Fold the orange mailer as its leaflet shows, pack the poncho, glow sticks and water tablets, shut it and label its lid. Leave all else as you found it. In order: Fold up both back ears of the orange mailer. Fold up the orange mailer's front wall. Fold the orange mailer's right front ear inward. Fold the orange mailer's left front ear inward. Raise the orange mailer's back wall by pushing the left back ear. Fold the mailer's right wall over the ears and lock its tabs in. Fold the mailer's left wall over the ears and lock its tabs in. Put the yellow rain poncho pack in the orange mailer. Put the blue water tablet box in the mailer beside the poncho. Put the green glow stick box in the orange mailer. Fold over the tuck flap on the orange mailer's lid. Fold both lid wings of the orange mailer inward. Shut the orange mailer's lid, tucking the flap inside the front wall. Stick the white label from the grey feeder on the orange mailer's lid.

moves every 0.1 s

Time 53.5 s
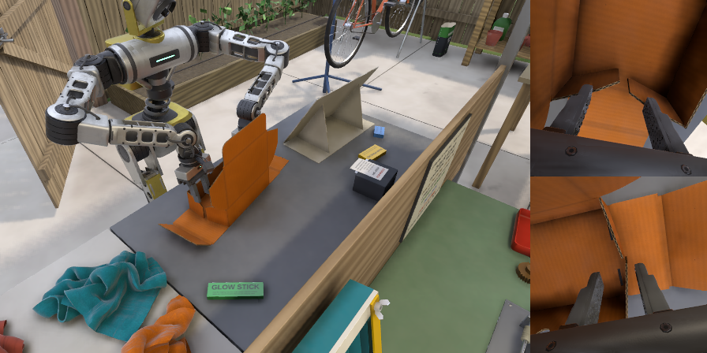C540 R454690453513599492451500413038e383614435 L489697501499600499415500553060e515622566

R482472484501473505506 L503514511
R478483477500467502500 L503514512
R478492474499466502507 L504515511
R479500472498466502500
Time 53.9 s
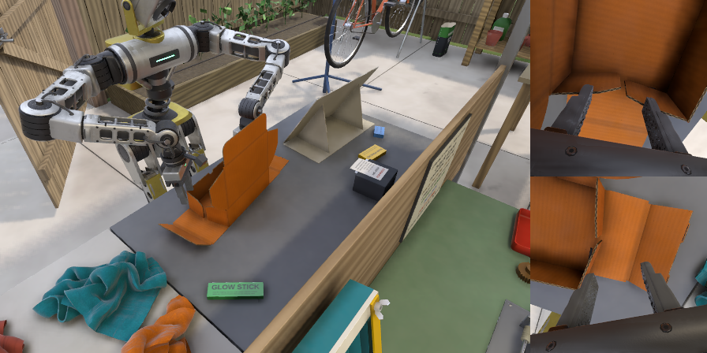C540 R444683443512599497497498400051e370611434 L490697503498600499415499553059e516622568

R480504471498466503506e479500501 L502515508
R482508470498466504500e486501501
R484511469498465504500e492503501
R484515469498465505500e497505500
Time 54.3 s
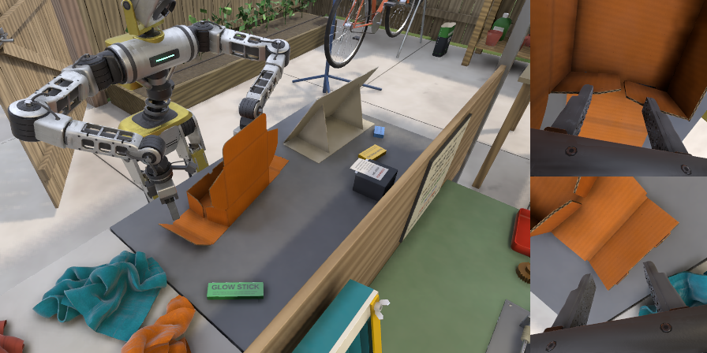C540 R436687430508600500547496412057e363611435 L490697504498600499415499553059e516622569

R486519468498466505500e502506500
R489527469499467505500e507508499
R492534473499469505500e513511499
R496538484499479503500
